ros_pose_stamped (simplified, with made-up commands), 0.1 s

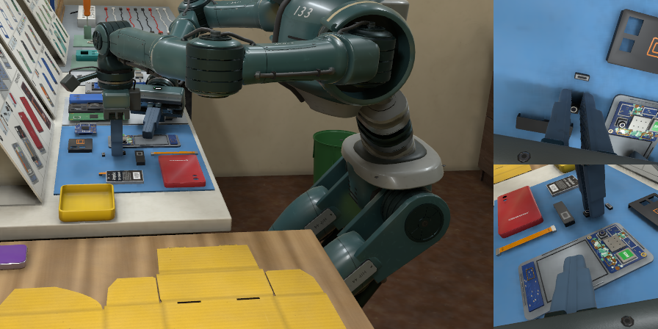R 409 -6 18, 26 86 -44, 96 -28 1, 0. L 474 86 16, -1 -1 -100, 0 -100 1, 11. Base. Camera 507 1454 487, -19 -92 -34, -98 19 5
right_pose: {position: {x: 0.4087, y: -0.0057, z: 0.0176}, orientation: {x: -0.677, y: -0.509, z: -0.428, w: 0.315}}
right_gripper: {position: 0.0000}
left_pose: {position: {x: 0.4738, y: 0.0859, z: 0.0157}, orientation: {x: 1.000, y: -0.002, z: -0.005, w: 0.003}}
left_gripper: {position: 0.0114}
base: {forward: 0.0000, left: 0.0000, turn_left: 0.000}

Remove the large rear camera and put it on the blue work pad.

right_pose: {position: {x: 0.4087, y: -0.0079, z: 0.0032}, orientation: {x: -0.687, y: -0.513, z: -0.412, w: 0.308}}
left_pose: {position: {x: 0.4750, y: 0.0852, z: 0.0107}, orientation: {x: 1.000, y: -0.002, z: -0.005, w: 0.003}}
left_gripper: {position: 0.0264}
base: {forward: -0.0001, left: -0.0001, turn_left: 0.000}
